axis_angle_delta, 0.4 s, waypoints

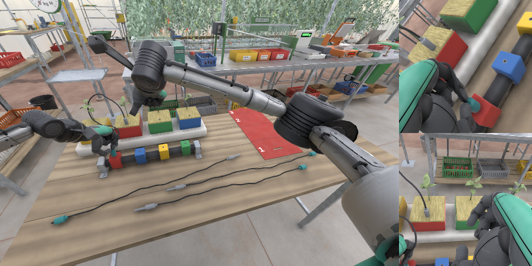R 560 37 1111, 21 45 -87, 92 -40 2, 18, tips 17 24 106, 17 70 108, 6 44 74, -10 40 66, -21 39 59. L 573 168 944, -1 -4 -100, -86 50 -1, 0, tips 17 -37 105, 19 -53 107, 6 -45 63, -10 -43 56, -22 -42 51. Base. Head -16 35. Camera 119 -25 1352, 74 -23 -64, -28 -96 2

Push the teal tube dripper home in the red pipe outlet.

right position: 0.1 0.0 -0.1; rotation: -0.28 0.96 -0.06 0.1; gripper: 1.8; thumb: 0.0 0.0 0.0; index: -0.1 0.1 0.0; middle: 0.0 0.0 0.0; ring: 0.0 0.0 0.0; little: 0.0 0.0 0.0
left position: 0.1 0.3 -1.5; rotation: 0.78 0.61 0.16 0.4; gripper: 0.0; thumb: 0.0 0.0 0.0; index: 0.0 0.1 0.0; middle: 0.0 0.1 0.4; ring: 0.0 0.2 0.4; little: 0.1 0.1 0.4
base: 0.0 0.0 0.0
